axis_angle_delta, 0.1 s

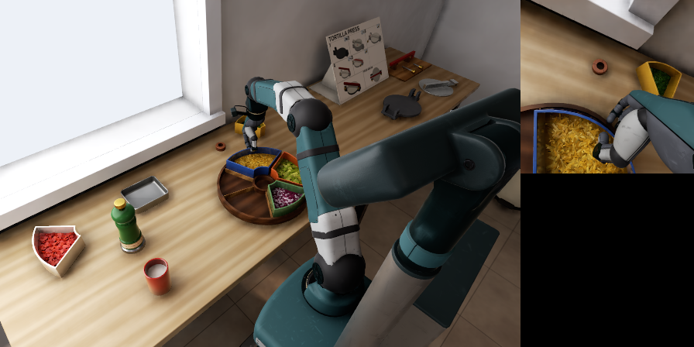R 560 -233 846, -53 30 -80, 69 -39 -61, 12, tips 17 28 107, 18 65 107, 6 44 70. Camera -64 457 1645, 46 -55 -69, -72 -69 7

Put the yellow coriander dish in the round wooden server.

position: 0.1 -0.3 3.2; rotation: -0.17 -0.32 -0.93 2.9; gripper: 1.0; thumb: 0.0 0.2 0.0; index: 0.0 0.0 0.0; middle: 0.0 0.0 0.3
